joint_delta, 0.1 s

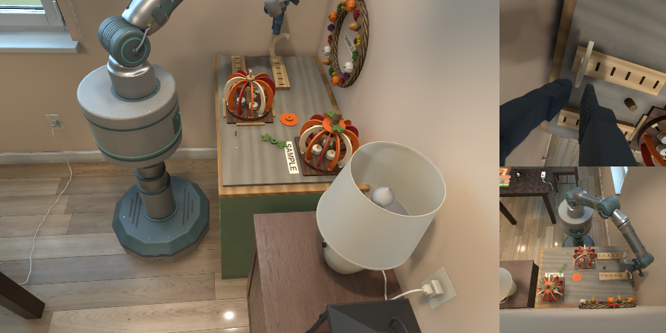R joints -36 56 59 1 66 -145, 603 422 999, -4 0 -100, 1 -100 0, 16. Torso joints 254. Base. Camera 321 -987 1755, 10 63 -77, 99 -8 6

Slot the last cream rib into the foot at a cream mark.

R497497507499490503500 B500500500
